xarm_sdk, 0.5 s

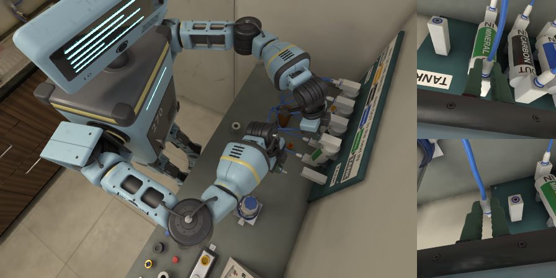R 542 -94 224, 41 -12 -90, 28 96 0, 13. L 652 44 263, 40 -11 -91, 28 96 1, 13. Base. Camera 433 -349 935, -21 40 -89, 96 25 -12
right.set_servo_cartesian([542.2, -94.0, 224.3, 180.0, 25.2, 163.7])
right.set_gripper_position(104)
left.set_servo_cartesian([651.9, 44.0, 262.7, 179.7, 24.4, 163.8])
left.set_gripper_position(102)
base.move(0.0, 0.0, 0.0)

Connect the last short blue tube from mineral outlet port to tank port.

right.set_servo_cartesian([542.1, -94.4, 224.5, 179.9, 25.3, 163.8])
right.set_gripper_position(0)
left.set_servo_cartesian([652.0, 43.9, 262.7, 179.7, 24.5, 163.8])
left.set_gripper_position(223)
base.move(-0.5, 0.1, 0.0)
